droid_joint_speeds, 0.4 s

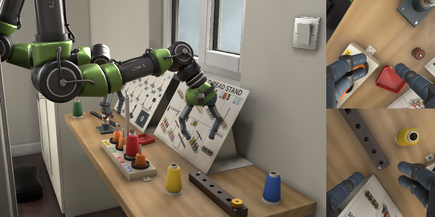R joints -11 -6 108 -26 -71 -148, 473 -205 162, -4 -10 -99, -93 37 1, 51, tips 0 -35 145, 12 33 147, -12 34 146. L joints -8 -31 120 -32 -64 -124, 316 240 121, 0 0 -100, 77 64 0, 42, tips 0 30 145, 12 -29 146, -12 -29 146. Torso joints 726. Base. Camera 28 -1095 513, 33 90 -27, 94 -34 1

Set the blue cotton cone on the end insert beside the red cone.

[0.36, 0.56, -0.79, -0.06, 0.24, -0.26, 0.59, 0.000, 0.000, 0.000, 0.000, 0.000, 0.000, 0.000, 0.000, 0.000, 0.00, 0.00, 0.00, 0.00, 0.00, 0.00, 0.67, 0.000, 0.000, 0.000, 0.000, 0.000, 0.000, 0.000, 0.000, 0.000, 0.000, 0.000, 0.000, 0.000]
